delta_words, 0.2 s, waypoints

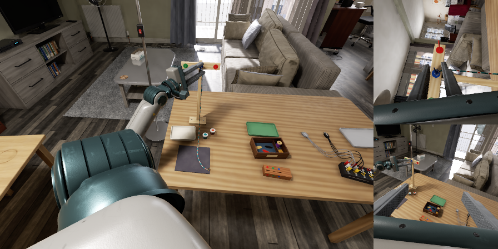R 491 116 173, -27 35 90, 96 0 29, 128. L 62 348 728, 69 -9 72, 25 96 -13, 28. Camera 1399, 0 68 73, 100 0 0

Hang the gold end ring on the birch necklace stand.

R right 0 L left 1 near 3 tipaway 0
